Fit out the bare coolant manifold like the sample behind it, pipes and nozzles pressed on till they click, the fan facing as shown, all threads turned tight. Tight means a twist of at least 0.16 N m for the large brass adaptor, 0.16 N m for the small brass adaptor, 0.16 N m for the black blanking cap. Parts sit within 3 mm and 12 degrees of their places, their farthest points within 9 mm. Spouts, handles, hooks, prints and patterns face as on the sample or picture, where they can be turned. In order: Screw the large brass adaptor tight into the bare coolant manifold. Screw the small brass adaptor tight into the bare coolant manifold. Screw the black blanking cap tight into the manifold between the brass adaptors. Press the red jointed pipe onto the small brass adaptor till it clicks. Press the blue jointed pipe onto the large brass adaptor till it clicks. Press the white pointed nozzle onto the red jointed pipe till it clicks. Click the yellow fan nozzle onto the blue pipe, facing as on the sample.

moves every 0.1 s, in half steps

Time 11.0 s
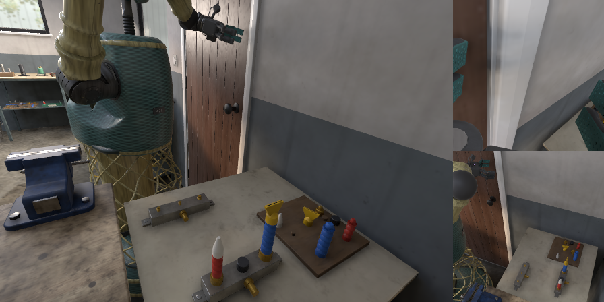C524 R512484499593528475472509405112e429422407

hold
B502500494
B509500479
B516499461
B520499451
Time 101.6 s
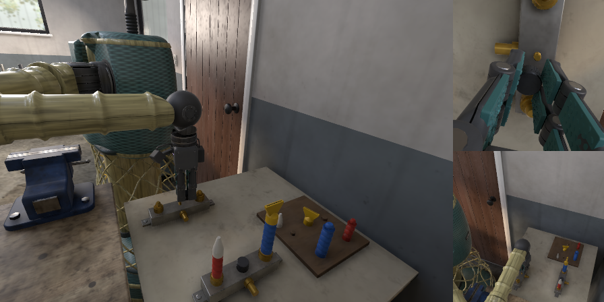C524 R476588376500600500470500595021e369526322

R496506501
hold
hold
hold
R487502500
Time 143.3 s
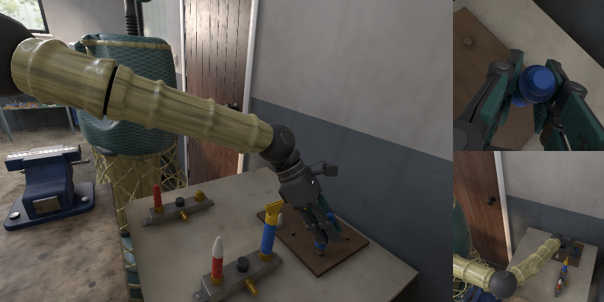C524 R560586343555577468450500413022e418503334

R450472536501494502500e456482487
R433478547501486504500e443478484
R421480555501478504500
R416482561502472506500
R414484563502466506500
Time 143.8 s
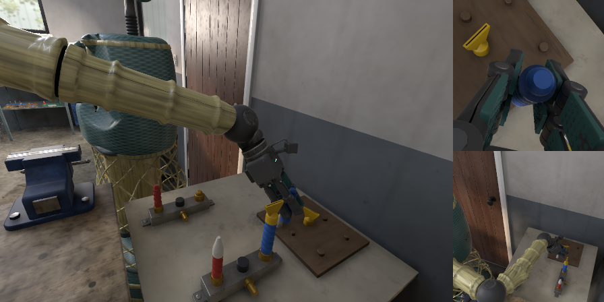C524 R540580357558579479467499406022e401497330

R414486563502462506500
R414486563503462503500e413492486
R413486561504460502500
R413488561503460500500
R413490561502462499500
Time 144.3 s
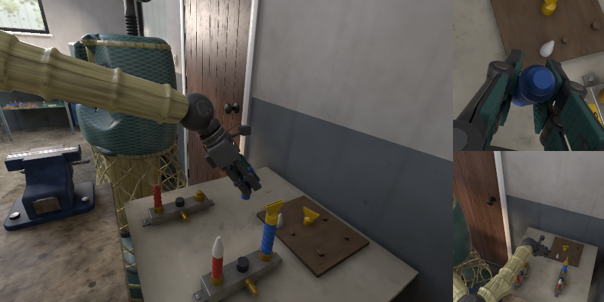C524 R516576374561579501502500400022e378494327

R415492560500466497500
R418494554502470496500e419512496
R427498547502476496500e432516499
R436502539500482497500e440514500
R450508528502490499500
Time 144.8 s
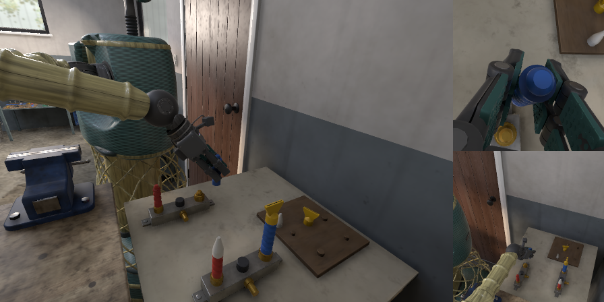C524 R498575386562577514523500403022e358497326

R463514518
R479510509
R494504502
hold
hold
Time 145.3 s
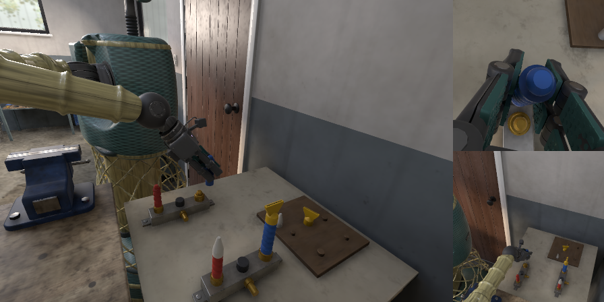C524 R493577388562577516524500403022e354499327

R491500495
R481502490
R476502486
R479504487
R481508487
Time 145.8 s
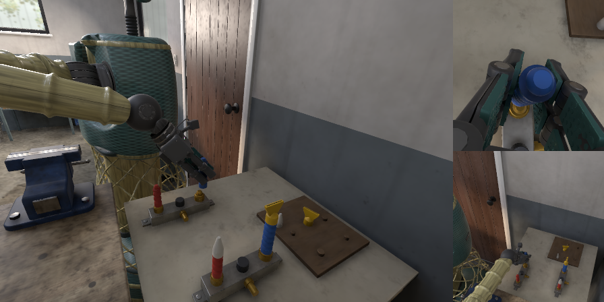C524 R488578385562577516524500403022e347500327

R483510488
R489512493
R496512498
R500514500498500501500
R501516502
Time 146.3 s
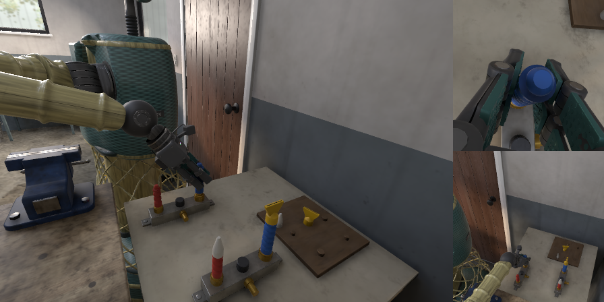C524 R486581384562577516524500403022e345502327

R501518502
R502518499
R503518500
R503526500
R503532500
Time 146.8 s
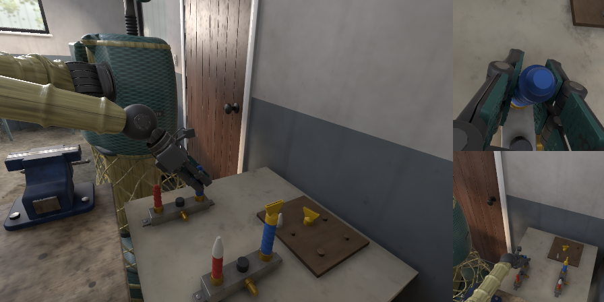C524 R485583384562577515524499403022e345503327

R506534501
R506534501
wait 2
R503516500
R500502500501500502500e497506500
R500498500
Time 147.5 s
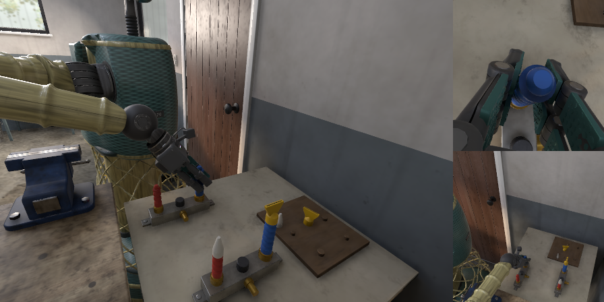C524 R486583384562577516524500403022e345504327

hold
hold
R501498502500500500515
hold
hold
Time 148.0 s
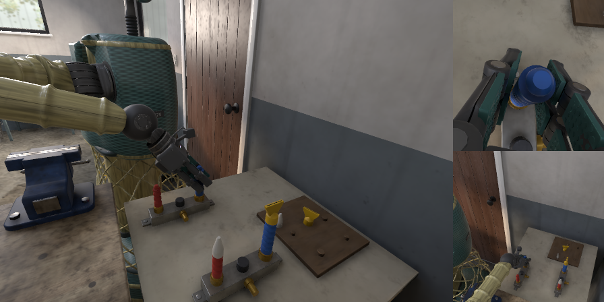C524 R486583384562577515524500403036e345504327

hold
R500488500
R500468500
R500444503
R500426503
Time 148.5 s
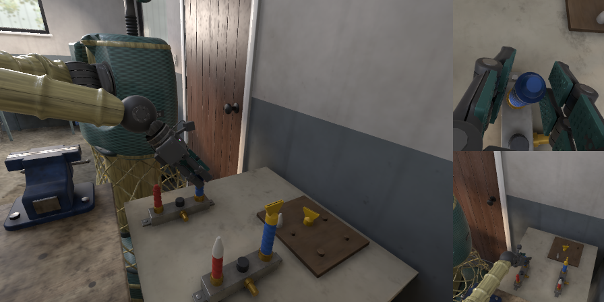C524 R485578384562577516524500403037e343500328

R504416499
R513410497e493464511
R536436491500504503500
R569486480501510504500
R594522472501522504500
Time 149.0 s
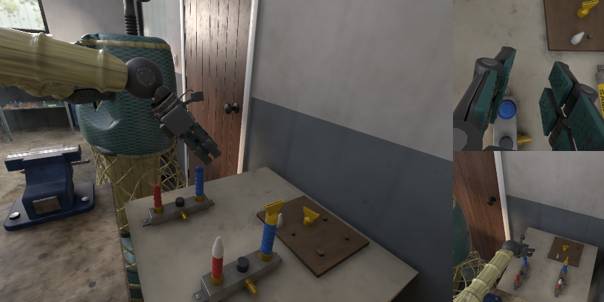C524 R493559381561578513521501402037e349490330

R597536470499534506500
R592538471499544506500e626482502
R592538471498550504500e629490506
R592540471498550501500e626498508
R592540471497548500500e623508511
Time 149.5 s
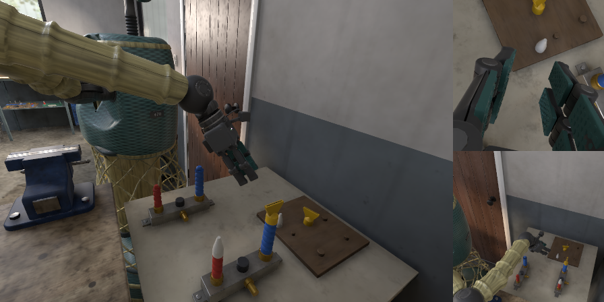C524 R519569372558581490481501402037e382485330

R584542473497544497500
R572540477496534495500
R559540480496524495500
R544540484497514497500
R528532490
